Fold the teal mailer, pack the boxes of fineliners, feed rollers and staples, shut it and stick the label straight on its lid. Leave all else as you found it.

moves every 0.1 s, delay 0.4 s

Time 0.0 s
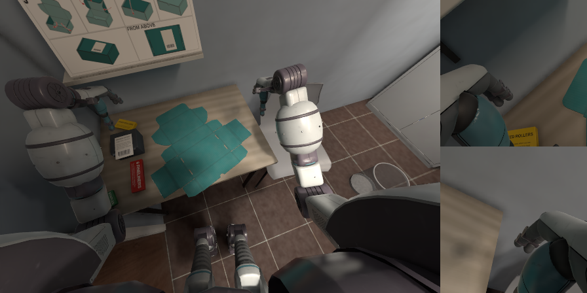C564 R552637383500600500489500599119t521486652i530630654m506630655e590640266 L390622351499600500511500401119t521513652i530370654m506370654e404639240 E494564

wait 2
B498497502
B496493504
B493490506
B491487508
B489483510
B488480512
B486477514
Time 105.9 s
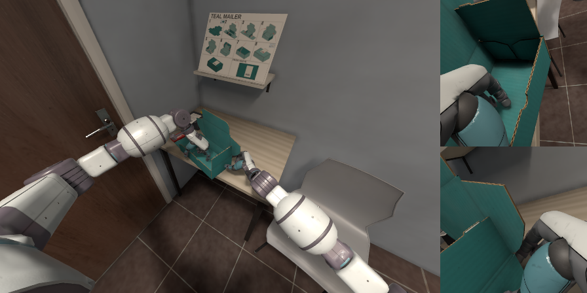C544 R515645377427555541544492589028t518525653i522594654m509554588e612630241 L471650387476597502403476506067t521502653i521383653m509446593e382594313 E518544

R498504495505520501500i500502500e441543465 Lt499499500
R498503495505522501500t506496501e436539466
R498504496505522501500 Li500486498
R498504497505522501500t508497501e431529472 Lt501500500
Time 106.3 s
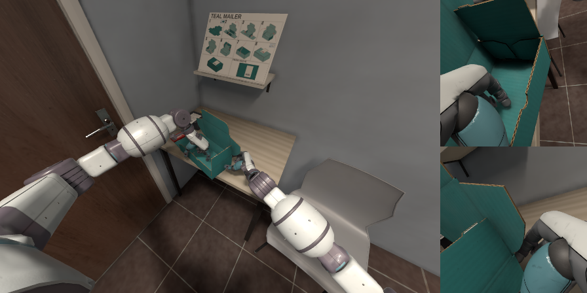C544 R515645377430553547550491586035t518520652i521597654m509554592e609633239 L471650387476597502403476506067t521502653i521383653m509446593e381594313 E518544

R497503497506522499500e441521480
R495502498508520496500t509497501e453514488
R494500499510517491500t510497501e460509492
R492500500511514488500t511498501e462508493 Li500486495
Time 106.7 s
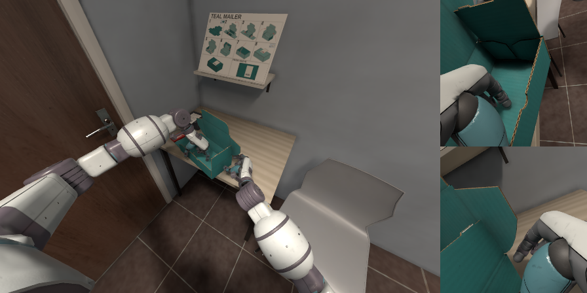C544 R517645374447549569574486566038t517518653i521598654m509554592e583649223 L471649387476597502403476506067t521502653i521383656m509446593e381594313 E518544

R492499501511513487500t511498501e465506496
R491500501511513487500t512498501e469505500 Li500485494
R492499502511513486500e473503504
R492500502511512487500t513497500e478501506
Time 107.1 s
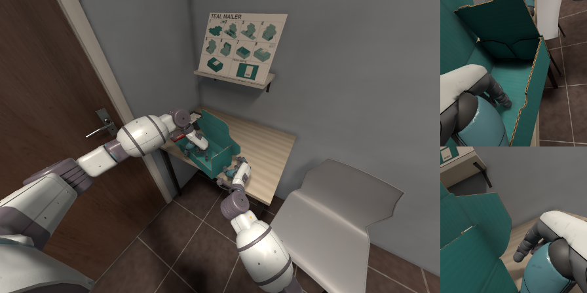C544 R517644372466545583583473549038t518518653i521598654m509554592e572653219 L470649388476597502403476506067t522502653i521383656m509446593e381594313 E518544

R494500505e485500507
R496502507504504498500
Rt513496501 Li501486498
R497502507501502501500
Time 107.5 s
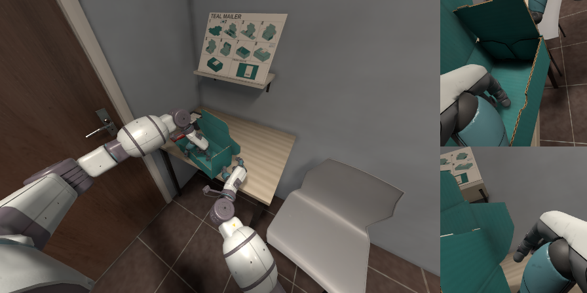C544 R516642369487537592581450531037t519518653i521598654m509554592e563654216 L471649387476597502403475506067t522502653i521382653m509446593e382594313 E518544

Rt514497501
R497502508t514496501
R497501508501501500500
R495500508502500494500t515495501 Li502486498
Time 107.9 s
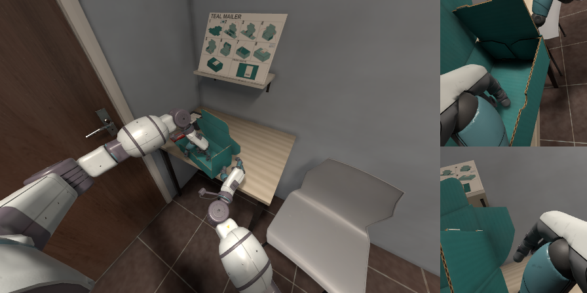C544 R516641369493533594580445526037t520518653i521598654m509554592e561655217 L471649388475597502403475505067t522502653i521382653m509446593e381594313 E518544

R493498508504499487500
R492498507504498483500
R491498507504497483500
R491499507504497483500t515495500
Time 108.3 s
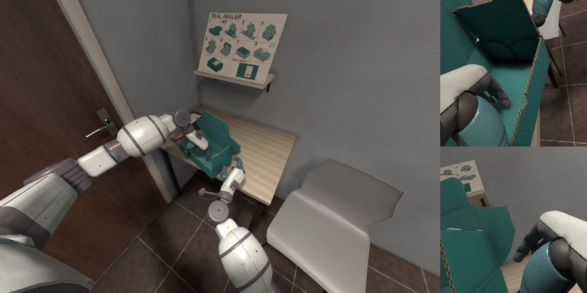C544 R516641369493534594579444526037t520519653i521598654m509554592e561655217 L471649388476597502403475505067t522502653i521382654m509446593e381594313 E518544

R491499507504497483500 Li502485495
R491499507503496483500
R490500507502495484500t514494500e519494512
R490500508500495484500
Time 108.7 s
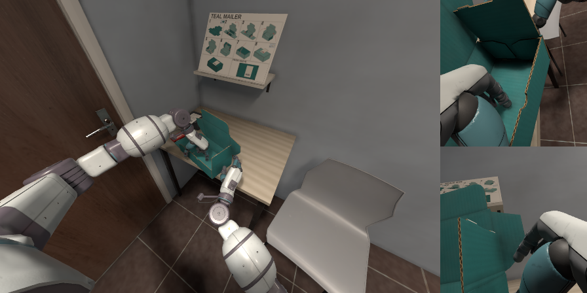C544 R514639369497531595561425526037t521519653i521598654m509554592e567654219 L471649388476597502403476505067t522502653i521383656m509446593e381594313 E518544

R490500508499494484500
R490500508498493484500
R490501508497493484500
R490502508496493484500
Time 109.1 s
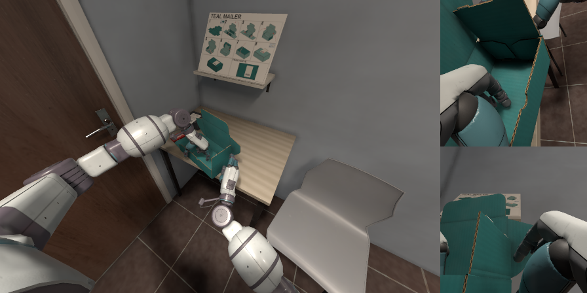C544 R512638369499529596539412527037t522518653i521598654m509554592e574652222 L471649388476597502403476505067t522502653i521382654m509446593e381594313 E518544

R490502508496493485500t512495501
R491503509494491486500
R492504509492490488500e521490511
R493503509490489489500t501504500i501496500
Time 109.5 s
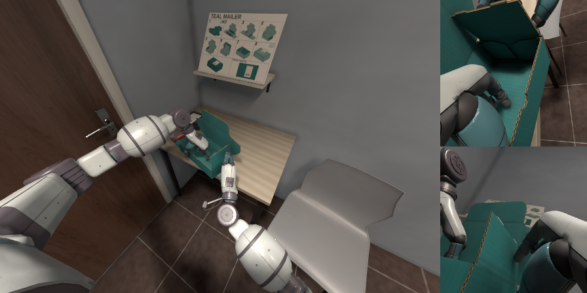C544 R509637370499533594514407533038t523518653i521598654m509554592e582649224 L471649388476597502403476505067t522502653i521382654m509446593e381594313 E518544

R493502509490488490500t498514498i502488499m500500497
R493502509489488490500t497524496i503479497m500499496
R495502508490489491500t500530495i504475495 Li502487498
R497502507493493494500t502521497i502487498m500500496
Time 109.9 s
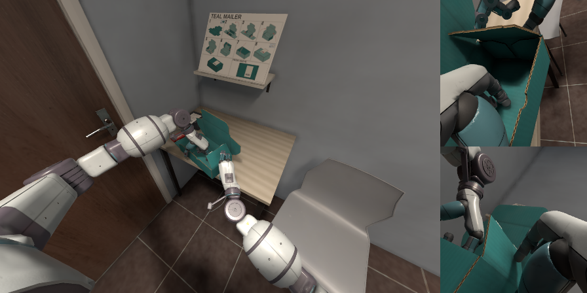C544 R507637371495542591490410542043t526513654i521599654m509554592e590646227 L471649388476597502403476505067t522502653i521382654m509446593e382594313 E518544

Rt503513499i500497500m500500496
Rt503505500i499506502m500500496
R498502506t503501500i499509502m500500496
Rt504500500
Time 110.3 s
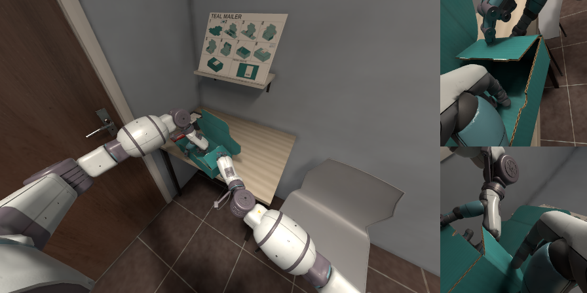C544 R505637372489555583471419551022t519524652i524580652m509554589e602638236 L471649388476597502403476505067t522502653i521382654m509446593e382594313 E518544

Rt503500500i499506501m500501498
Rt503500501m500501500
Ri499503501m500500502
Ri500502500m500500504 Li502486496
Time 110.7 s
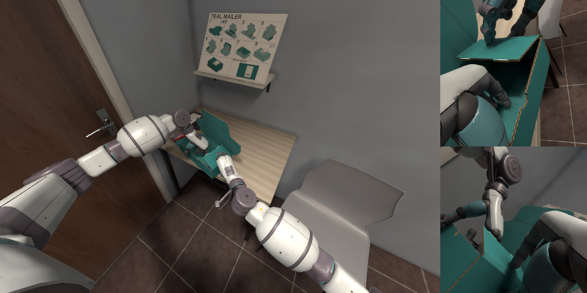C544 R505637372489556582470420551025t518524652i523586654m509554583e605635238 L471649388476597502403476505067t522502653i521382655m509446593e382594313 E518544

Rt504500500m500500504
Ri500501500m500500504
R499505506498499500500t504505500i501496500
R499506507495499499500 Li502487497
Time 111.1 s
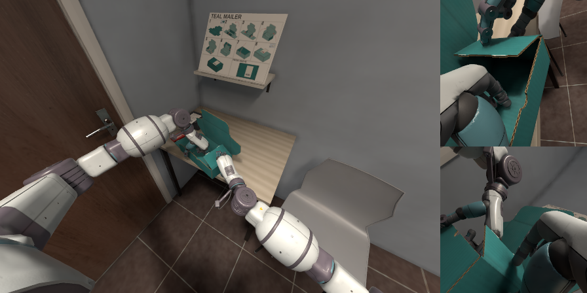C544 R504637372489556582470420551030t518523653i522591655m509554584e605635239 L471649388476597502403476505067t522502653i521382655m509446593e382594313 E518544

R499506507491498498500
R498507507490497497500i500497499
R498507508490497497500 L499524499497499509500i502487498
R498508507489498496500 L498524499494497508500
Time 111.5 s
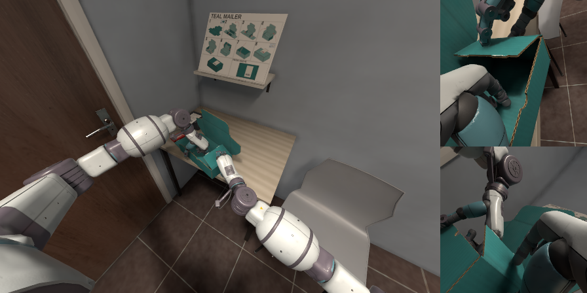C544 R504637372488558581469420552029t518523653i522591655m509554588e606635239 L471649388476597502403476505067t522502653i521382654m509446593e382594313 E518544

R498509507489498496500t504502500 L498524499492496507500
R498509507489497496500e512475526 L498525499491495507500
R498509507489497497500e511475525 L499524498491495508500
R499507506490497496500e509475525 L500524498490494508500
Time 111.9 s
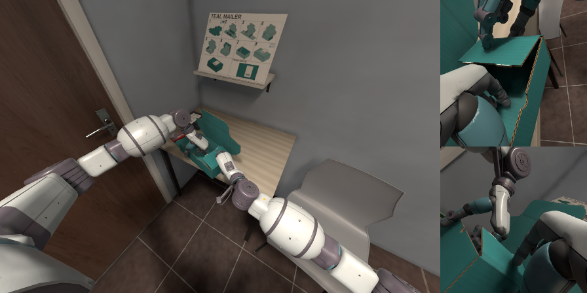C544 R504638373489569572463430562026t518526653i522590654m509554588e613625250 L471650388476597499403476504067t522502653i521382654m509446593e382595313 E518544

R499508506490498496500 L500524498490494508500
R499507506490498496500t502504500i500497500 L499524498490495508500i501489497
R498507506489497496500 L499524498492496508500i501490498
R498507505489497495500t501505500i500497500
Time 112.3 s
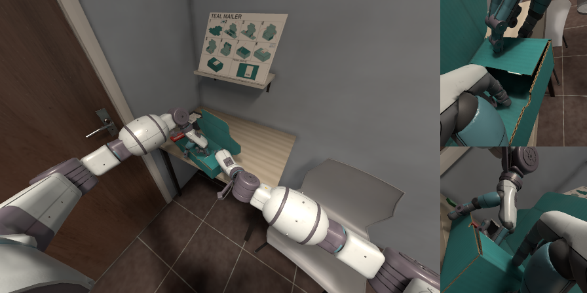C544 R504640373491578562458440568026t518526652i522589654m509554588e616618257 L470650387479597488402478500068t522502653i522380655m509446593e384595314 E518544

R499507505490498495500i500497500 L500523497i500491498
R499507505490498495500
R499508505490497495500 Li499491497
R499508505490497495500t501504500i500496500 Li499492498
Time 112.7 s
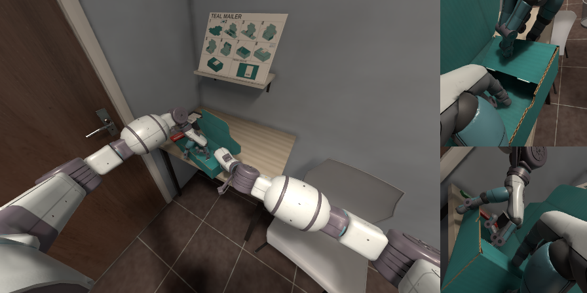C544 R503641373494585552452452574024t519527653i522587654m509554588e619609266 L470650387482596478402480495068t522502653i523380655m509446593e386596315 E518544

R500508504490498495500 Li499492498
R500508504489498494500e497477521
R499509504488498493500e494475523 Li499493498
R499509505486499492500t501504499i501494499e489474526
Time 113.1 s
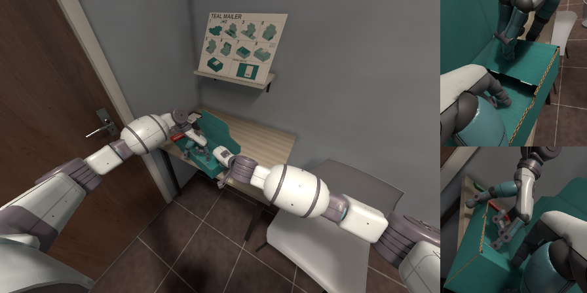C544 R503642373499592540446466577021t519529653i522586654m509554588e619598276 L470650387482596478402480495068t522502653i522381654m509446593e386596315 E518544

R500509505484501490500 Li499493498
R500509505483503489500t500503499
R500508506483504489500 Li499494499
R499508506483504489500m500500499 Li498494499
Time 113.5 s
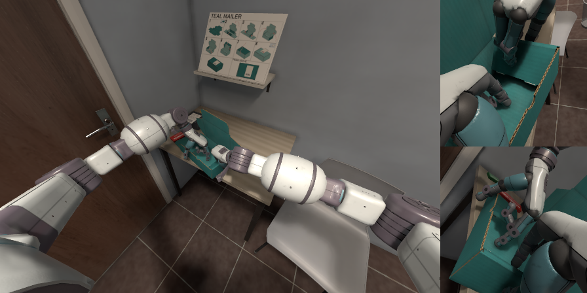C544 R503644373506596528442480579018t520531653i523585654m509554588e617592282 L470650387482596478402480495068t522502653i522381654m509446593e386596315 E518544

R499507506486504491500
Rt502501500 Li498495499
Rt502502500i500498500m500500499
Rt502504500i500497500
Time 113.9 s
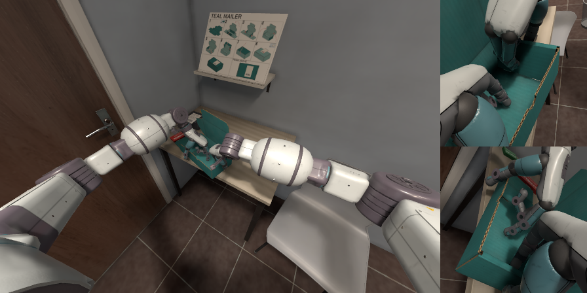C544 R504646373521598506445507583013t520534652i523581654m509554588e609583293 L471650387482596478402480495068t522502653i522381654m509446593e386596315 E518544

Rt501505500i500496500m500500498 Li498495499
Rt501506499i501494499 Lt499500500
Rt501507499i501493499m500500498
Rt501509498i501492498m500501497 Li498495499
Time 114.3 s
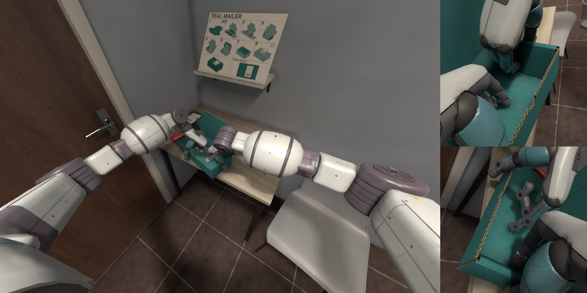C544 R504647373527596496448518583013t521534652i523580654m509554587e603580298 L471650387482596478402481495068t522502653i521381654m509446593e386596315 E518544

Rt501510498i501491498
R501503503t501511498i502490498m500501497 Li499496499
Rt501512497i502489497
R502504502t501513497i502488497m500500498
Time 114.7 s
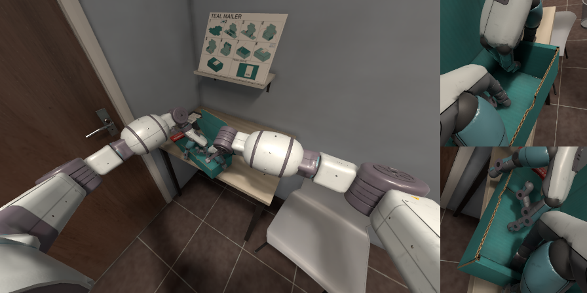C544 R504647373527596496448518583010t521536652i524578654m509554585e603580298 L471650387482596478402481495068t521502653i521381655m509446593e386596315 E518544

Rt501514496i502486496m500500498
R502504501
Rt501515496i502485495
R502504502t501516496i502484495
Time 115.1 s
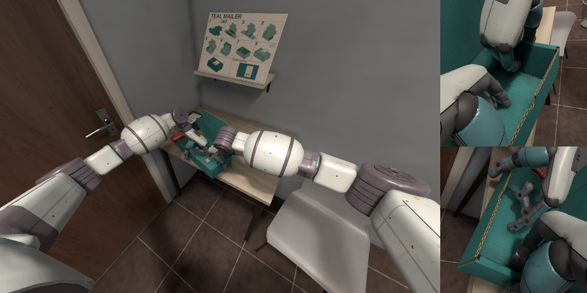C544 R504647373526596496448517583010t521537652i524578654m509556581e603580298 L471650387482596478402481495068t521502653i521382655m509446593e386596315 E518544

R502504501t501516496i502483495 L498523499497501510500i498497499
Rt501517495i503482494m500500501 L498523499497502510500
R502504502t501517495i503480494m500500502 L499523499497503510500
Rt502517495i504479493 L499523499
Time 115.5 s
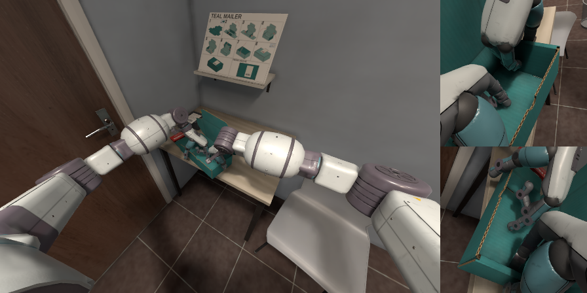C544 R504647373526596497447517583008t521538652i524578654m509556580e604580297 L471650387482596478402481495068t521502653i522381655m509446593e386596315 E518544

Rt502518494i504478492 L499523499497502510500i499498500
Rt502519494i504478492 L498523499497502510500t499499500
Rt501520494i503477492
Rt501521493i503477492 L498523499
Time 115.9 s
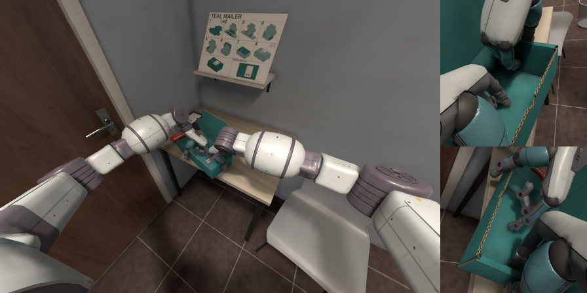C544 R504647372526596497447517583007t521539652i523578654m509555581e604580297 L471650387481596478402480498068t522502653i521381654m509446593e387596315 E518544

hold
Rt501522492i504480492 Lt498499501
Rt501523492m500500499 Li500497500
R500503503503499502500i503482493
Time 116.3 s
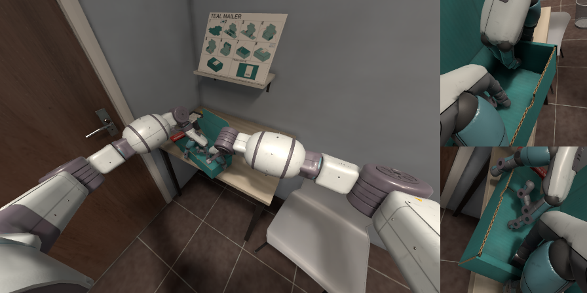C544 R505647372526596497448517583002t522542652i524573653m509556582e604580297 L471650387481596478402480499067t522502653i521382655m509446593e388596316 E518544

R502502501510497507500t501520493i502485494m500500498e520507485
R503502499515496510500t501517494i501488495 Lt498498500
R504502498516495511500t501516495i501490496m500500498
R503502499512496509500t501513496 Lt498498499
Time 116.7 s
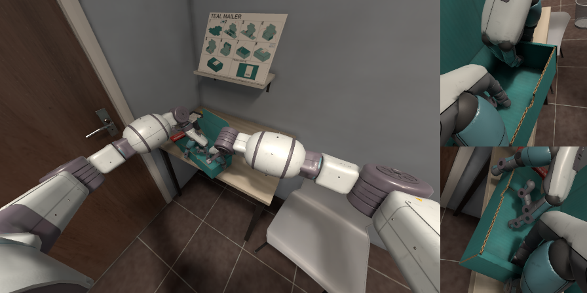C544 R505647372526597498447516583000t522544651i526568652m509556581e605580297 L471650388481596478402480499068t522503654i521382655m509446593e388596316 E518544

R502502501t501512496i502490496
Rt501512497i502487496
Li499498499
Rt500508498i501491497
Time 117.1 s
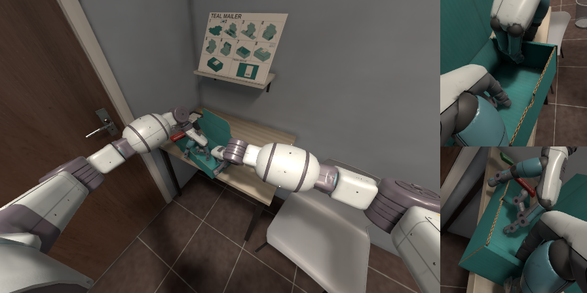C544 R505646371514598517442494581000t521545651i525569653m509556579e613584289 L471650388481596478402480499068t521502654i521382655m509446593e388596316 E518544

R501504503t500506499i501493498 Lt499500500
R501507503t500506498i501492497 Lt499500500
R501510503500500500500t500507498 Lt499500500
R501513503t501509498i502490497 Lt499500500
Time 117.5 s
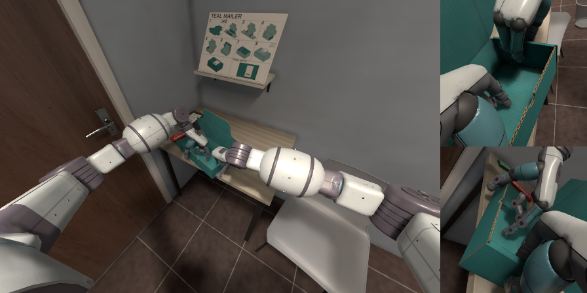C544 R505646371512597519442491581000t521546652i525570654m509556578e616587286 L471650388481596478402480499066t521501653i521382655m509446593e388596316 E518544

R501515503 Li500499500
R501517503
R501520503i501492497
R502523502t502509497 Lt500500501i500499500
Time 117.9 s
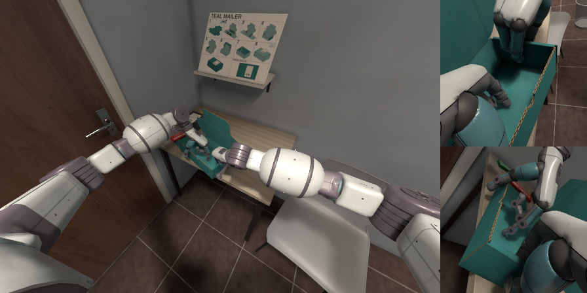C544 R505647371511597520442490581000t521545652i525570654m509556578e616587286 L471650388481596478402480499067t521501653i521382654m509446593e388596316 E518544

R502524502
R502526502i501493498
R502526502 Lt501499500
R502527501 Li501500500
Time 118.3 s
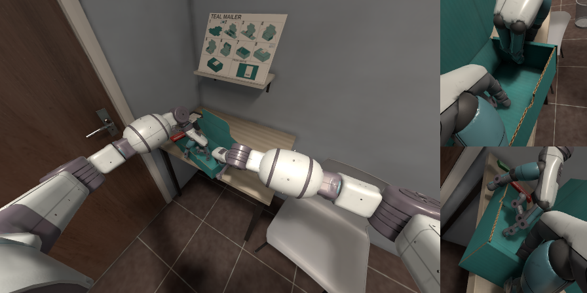C544 R505648372511597521441489580000t520544653i525568653m509557576e616588286 L471650388481596478402480499068t520502653i521382654m509446593e388596317 E518544

hold
Lt500499500
Li501500501
hold
Ri501494498m500500503 L498523499497501509500
R502519500500500501500t501505499i500497499m500500502 Li502500501
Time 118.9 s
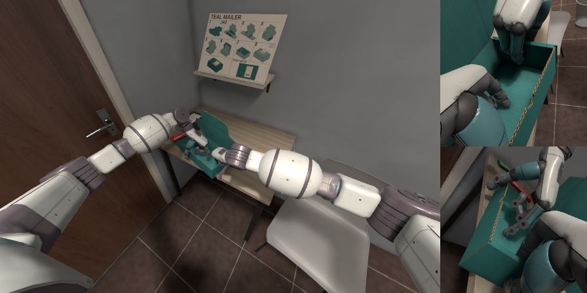C544 R505648372511597521441489580000t520543652i525567653m509557575e615588286 L471650388481596478402480499068t521502653i521382654m509446593e388596317 E518544

R502507499502500502500t500499500i500501500m500500501
R502501498
R501500499 Lt499499499
R500498503t500498500i500499499
R499496506t500497500i500500499m500499501
R499496507t500494500i499505499m500500502 Li500499499
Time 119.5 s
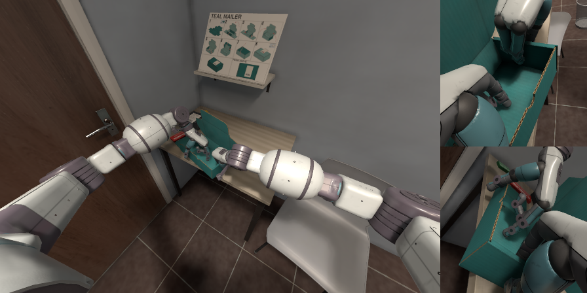C544 R505647371510597522442488580001t520543652i525570654m509558577e617589284 L471650388481596478402481499067t522502653i522383655m509446593e388596316 E518544

Rt501491501i498512501m500498507
Rt501489501i498514501m500498510 Li499498499
Rt502493500m500499506 Lt498499501
Rt501496500i499505500m499500507
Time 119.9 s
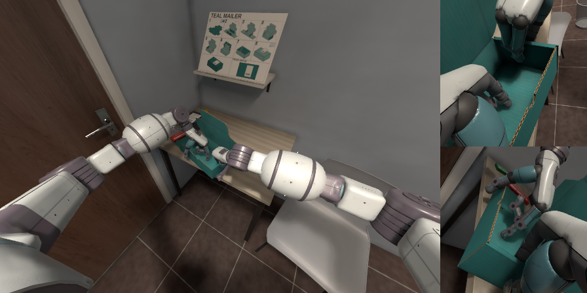C544 R505645371509597523442487580003t520540652i525571653m509557577e617588284 L471650388481596478402480499066t522501653i522383655m509446593e388596316 E518544

Rm499500507 Lt498499501
hold
R500505504i500501500m500500503
R500506505m500500501 Li499499501
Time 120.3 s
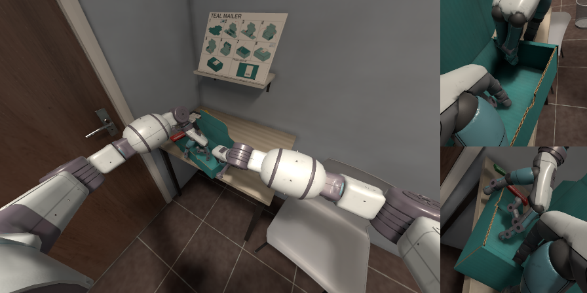C544 R505645372509597523442487580019t521530653i523584654m509555586e617588284 L471650388481596478402480499067t522502653i522383654m509446593e388596316 E518544

R500506504
Re501497501 Lt499497501
Rm500500501
hold
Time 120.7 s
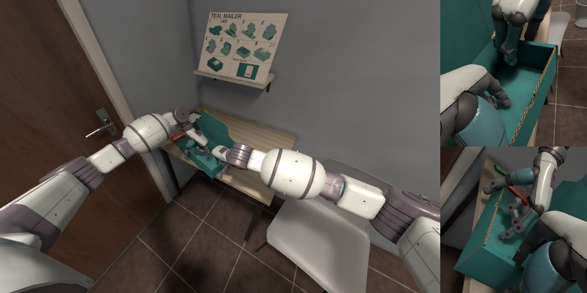C544 R505645372509597523442487580021t521529653i522587654m508554592e616589284 L471650388481596478402480499069t521503653i522382654m509446593e388596316 E518544

R500502503 L498521497t500496500
R499490502500499501500m500500502 L496511496
R499476501501499501500 L495497495i500499499
R501465499502500502500m500501500 L495479494t500499500
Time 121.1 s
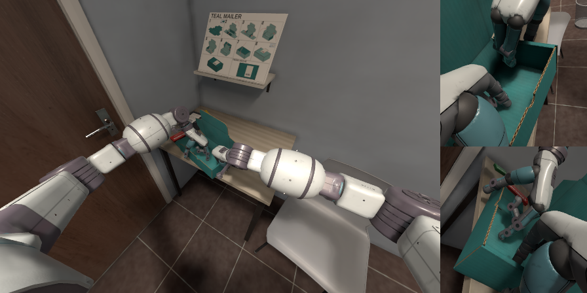C544 R505645372509597523442487580021t521529653i523587654m508554592e617588285 L471650388481596478402480500068t521503654i521382655m509446593e388596316 E518544

R504464493502500502500m500500499e512484498 L495462496500499505500t500502500i501503500
R512466482503502503500e520487489 L492456503503494501500
R519473473503504503500 L489465510505489498500
R515486476502510504500 L488479516507485497500
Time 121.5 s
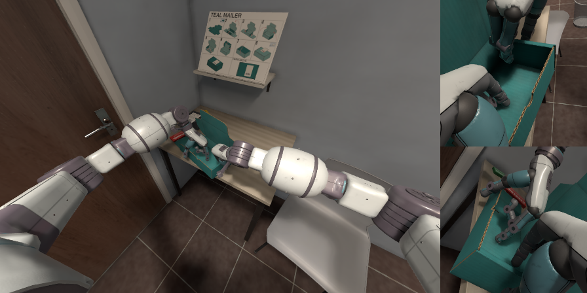C544 R505640371508597524441486580021t521529653i523587654m508554594e618586284 L469649385478595477403477500066t521499654i520379654m509446593e387595315 E518544

R506495486501515505500 L487487519508484496500
R499501491500518505500 L487493520508483495500
R498501492501519505500 L486493521509483494500
R497500491501519504500e485520501 L487493520509483494500
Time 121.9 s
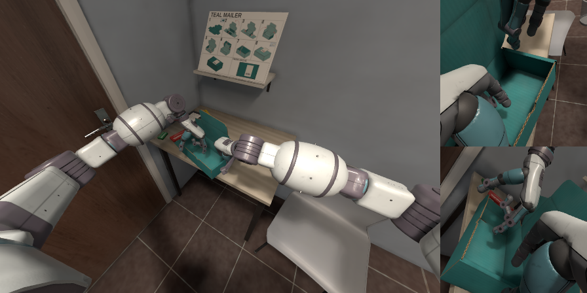C544 R509626366505596527444480580021t521529653i523587654m509554593e625581280 L466634387478595479403476492067t521501654i521382654m509446593e382589315 E518544

R498500491501519504500e483518502 L488493519510483494500
R498500491501519504500e482518503 L488492519510483495500
R497501491501519505500e480520503 L488493519509484495500
R497502491500519505500e479520503 L493497512506490496500
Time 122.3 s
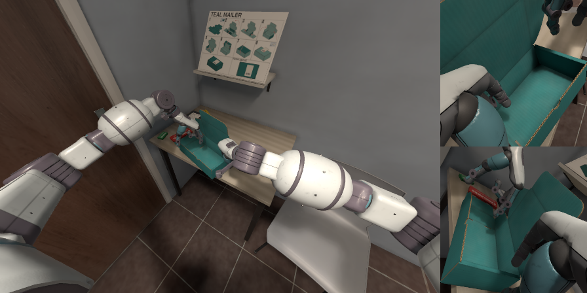C544 R510624360504596527465476591021t521529653i523587654m509554593e624589276 L462629395489598486407484467067t521501654i521382654m509446593e375587310 E518544

R498500493500519504500e477518504
R498500492501519504500e477517504
R498501491501519504500e476517504
R497501491500519504500e475517504
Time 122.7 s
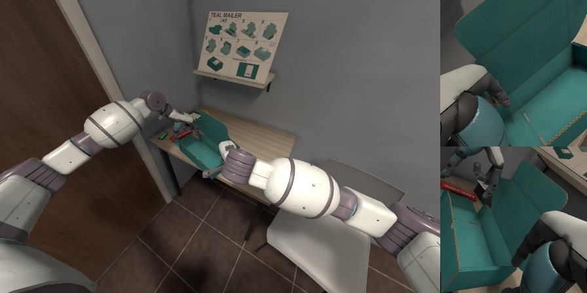C544 R510624357505596527492473596021t521529653i523587654m509554593e617596277 L457625403498600497417497444067t521501654i521382654m509446593e368587304 E518544

R497500492500519504500e474516505
R497500492501519504500e474516504
R498501492501518504500e475515503
R498500494500514503500e481511502
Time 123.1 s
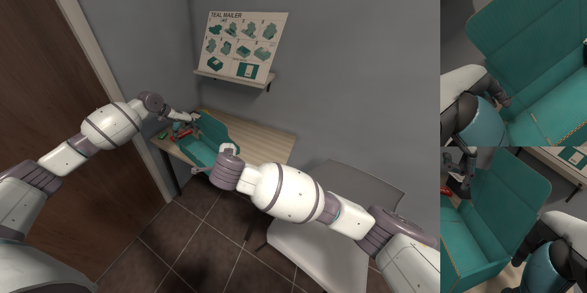C544 R509623353505596527522473594021t521529653i523587654m509554593e607605278 L457625405500600500419500442067t521501654i521382654m509446593e367587303 E518544

R499501496500509502500e487507502
R500501498500505501500
R497501498500504501500e495498505 L500501500
R490498499500503502500e503471523
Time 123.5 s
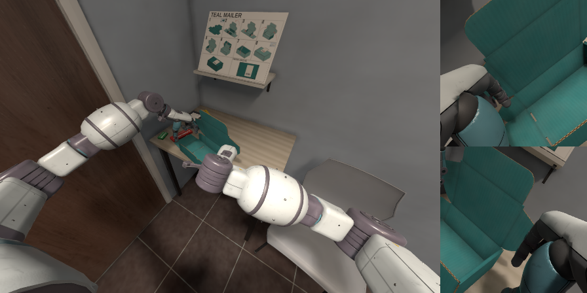C544 R509623350505596526544474586021t521529653i523587654m509554593e600610279 L457625405500600500419500442067t521501654i521382654m509446593e368587303 E518544

R488498498500502502500e512442539
R497499499500504501500e518423544
R509502498499506500500e516425536
R511501499499505500500e510451520
